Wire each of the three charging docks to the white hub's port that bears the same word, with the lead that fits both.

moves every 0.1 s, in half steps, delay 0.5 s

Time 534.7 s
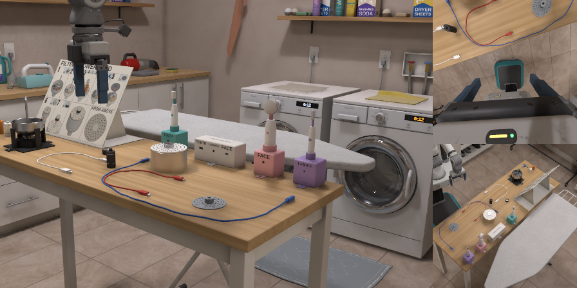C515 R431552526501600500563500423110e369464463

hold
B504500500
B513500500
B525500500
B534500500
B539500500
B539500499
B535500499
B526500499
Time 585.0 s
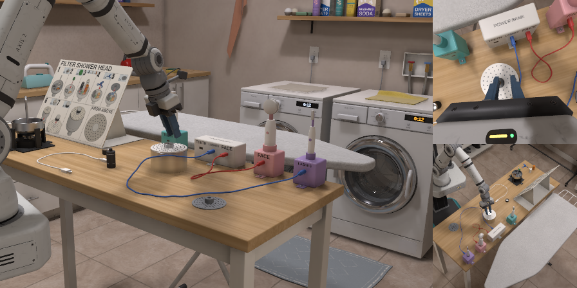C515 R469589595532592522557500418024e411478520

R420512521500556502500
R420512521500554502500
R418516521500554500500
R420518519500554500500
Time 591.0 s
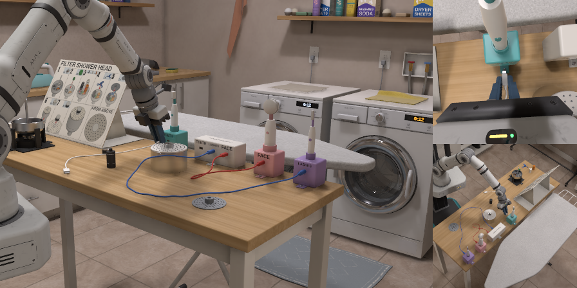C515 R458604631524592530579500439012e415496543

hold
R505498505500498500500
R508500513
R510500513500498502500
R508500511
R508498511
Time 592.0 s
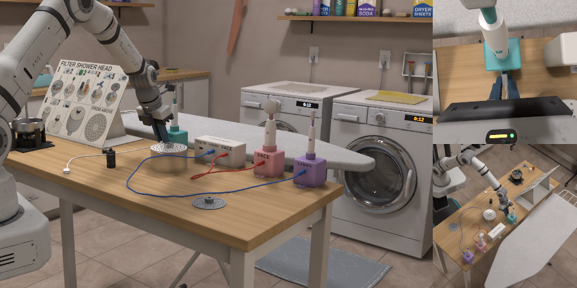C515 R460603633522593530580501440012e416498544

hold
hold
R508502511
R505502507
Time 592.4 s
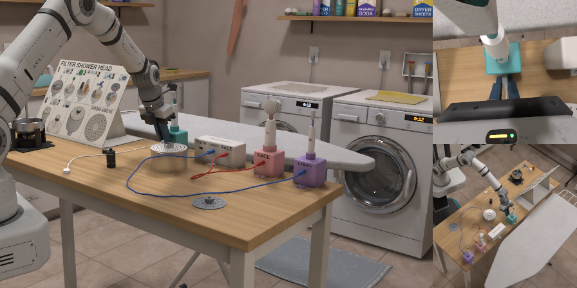C515 R461603634521593529580501440012e417500545

R502502502
R500500498
R497500496
hold
hold
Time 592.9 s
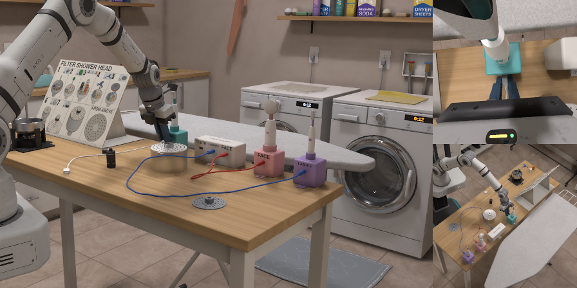C515 R461603634522593530580501439012e417499545

R500500498500500500513
R500500500
hold
hold
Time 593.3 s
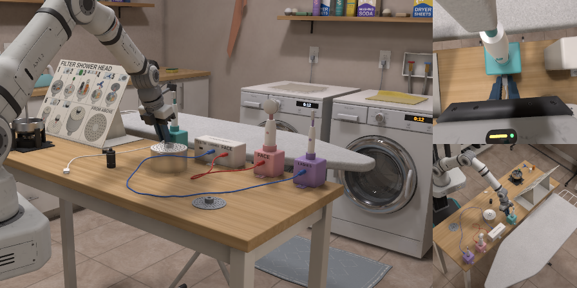C515 R461603634523592531580501440012e416498545

R500500500
hold
hold
hold
hold
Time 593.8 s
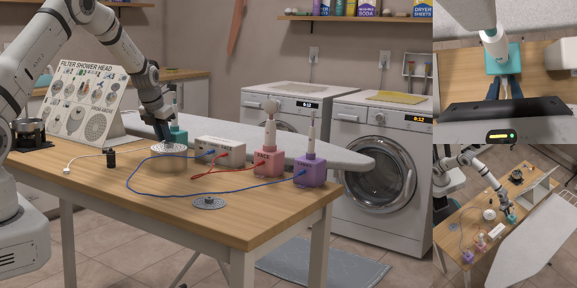C515 R461604634523592531580501440025e416498545

R495480493
R485460482
R468444466500502500500
R454446454500508500503
R448462449500528500500
R443484448500546502504
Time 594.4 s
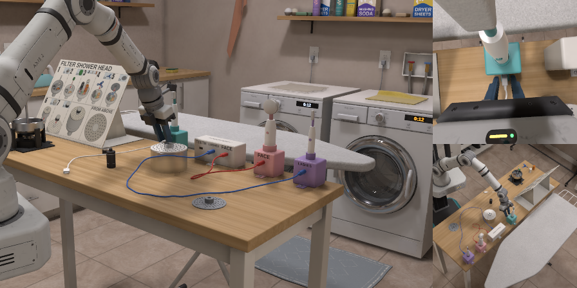C515 R461602634523592531580501440025e416497544

R442498450502554502500
R442500450502556502500
R442498450502556502500
R442500450502556502504
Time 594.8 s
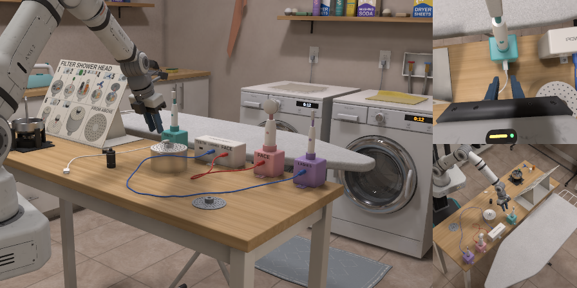C515 R452592625525592529574501432028e409487535

R441500448502556500500
R439500449504556499500
R439500449504556499500
R439500449502556500503
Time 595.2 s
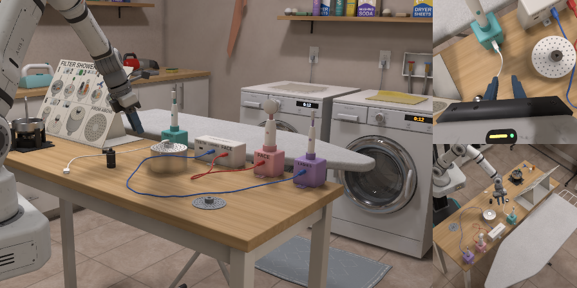C515 R439591615534592519541504409029e400482531

R439500449502556500500
R439500449502554500500
R439502449502554500500
R437506449502556498500
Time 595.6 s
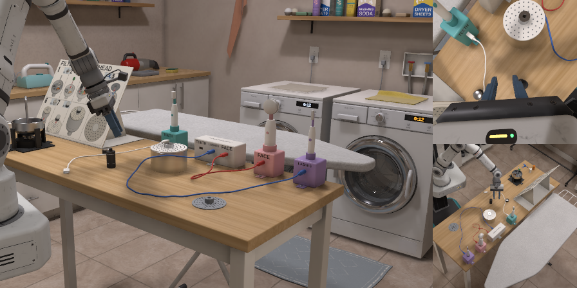C515 R426592604539592506500507400033e393479528

R438512451502556498500
R442520454502554498503
R453530461502548498500
R463534469502542498500
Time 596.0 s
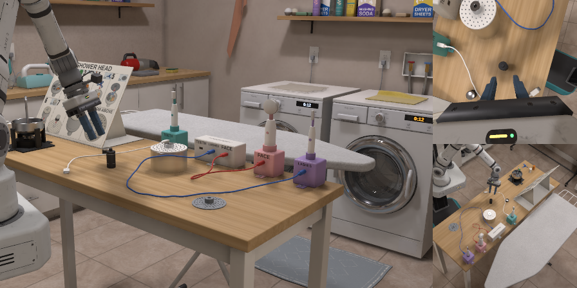C515 R413592593539592492460509409036e387478526

R475528482502530500500
R486520490500518500500
R493512493500510500500
R495508497500506500500
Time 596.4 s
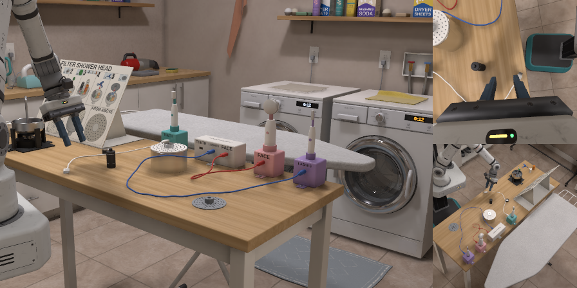C515 R400596583535591478428511431039e383479528

hold
hold
hold
hold
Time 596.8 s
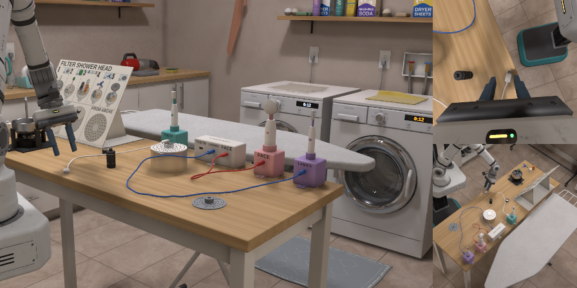C515 R397601580532591473418512443039e382480531

hold
R500500500499510504497
R500502498497522509494
R500502500498528512500
R500502500498530514496
R500502500498526512500
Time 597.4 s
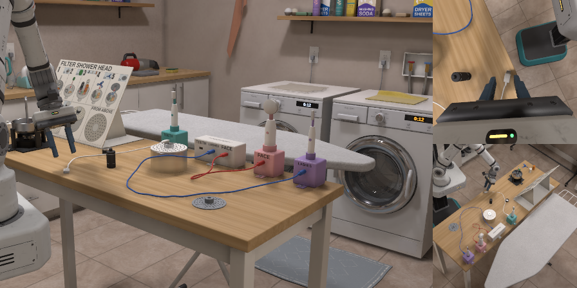C515 R396601580532591473417512445039e382481531

R500502500499518508500
R500500500501512504500
R500500498500506502500
hold
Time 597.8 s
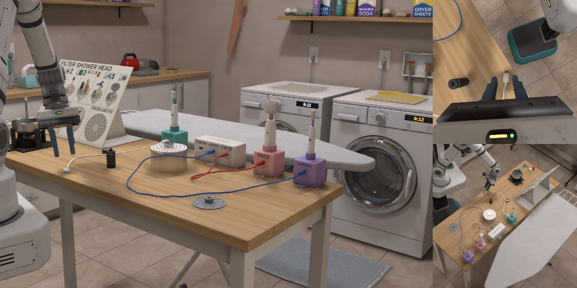C515 R396602580520592468409506459032e384482532

hold
hold
hold
hold
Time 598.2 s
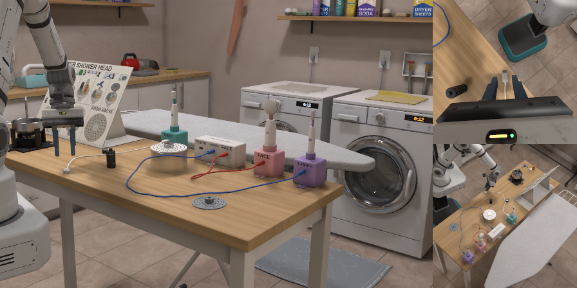C515 R396602580511593465404500471032e388482533

R500516500500502500497
R500532500
R500540502
R500538502
R500530500
R500520500
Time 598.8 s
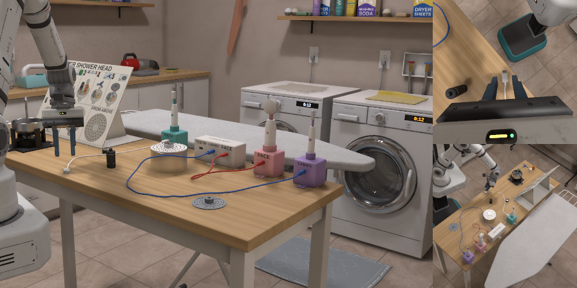C515 R396603580511593465404500471032e388483534

R500510500
R500506500
R500504500
hold
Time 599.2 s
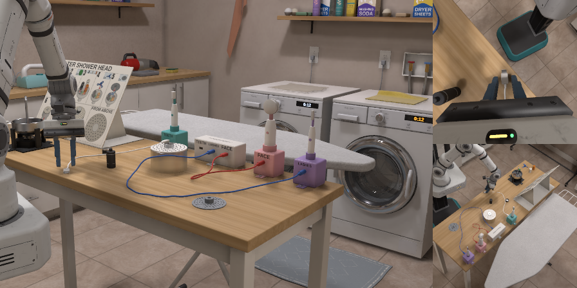C515 R396611580510593465404500472029e388487539

R500500500500500500471
hold
hold
hold
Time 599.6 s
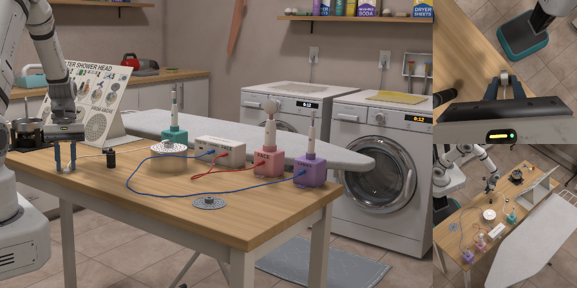C515 R396613580510593465404500472029e388487540

hold
hold
R500478500
R503452504500496500500
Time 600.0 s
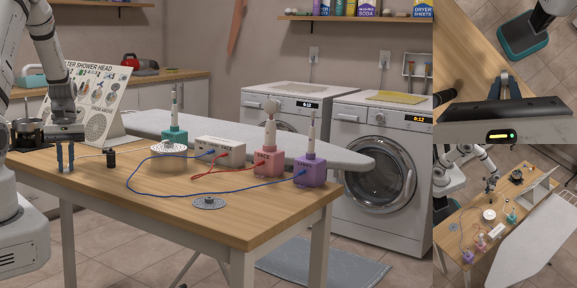C515 R396613580510593465404500472016e388487540

R508426511500480500500
R513408516500466500500
R515396520500460500500
R518394522500456500500
R520396527498456500500
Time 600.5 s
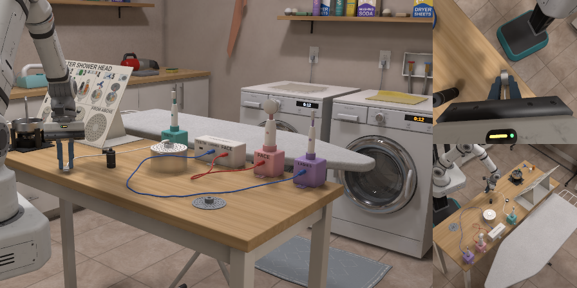C515 R397608580511593465404500471016e388485537

R526398534498456498500
R534410549498456498500
R544422564500456500500
R556440576500456500500
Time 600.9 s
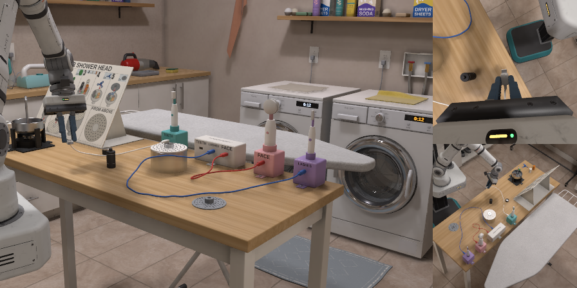C515 R400587584520593470417500444016e387478526

R567452577500456500500
R577460567500456498500
R589464553502456498500
R601468535502456500500
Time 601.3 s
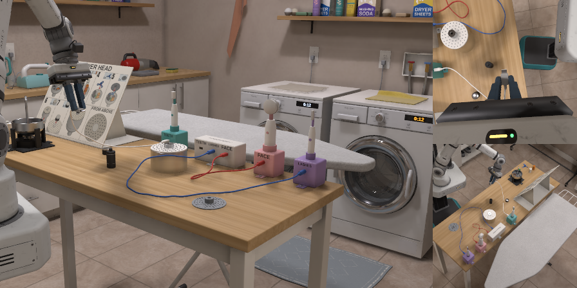C515 R407567595529593478440500420016e387475522

R607470522500456500500
R609472511500456500500
R606474508502456498500
R606476504502456498500
